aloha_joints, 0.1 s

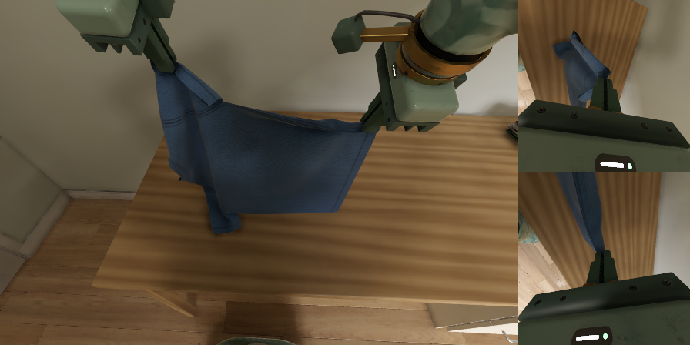R joints 125 44 -92 125 -121 108 -43, 432 -155 1149, 39 0 -92, 92 1 39, 4. L joints 129 40 -84 117 136 -119 24, 447 146 1230, 47 0 -88, 88 -7 47, 4. Torso joints 324. Base. Head 3 50. Camera 148 4 1356, 64 3 -77, 5 -100 0
[2.251, 0.693, -1.459, 2.041, 2.378, -2.076, 0.414, 0.03, 2.183, 0.761, -1.603, 2.190, -2.116, 1.893, -0.755, 0.03, 0.324, 0.000, 0.000, 0.000, 0.051, 0.872]

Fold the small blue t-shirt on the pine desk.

[2.147, 0.685, -1.448, 2.006, 2.256, -2.048, 0.335, 0.01, 2.122, 0.750, -1.643, 2.151, -2.183, 1.830, -0.750, 0.02, 0.324, 0.000, 0.000, 0.000, 0.048, 0.870]
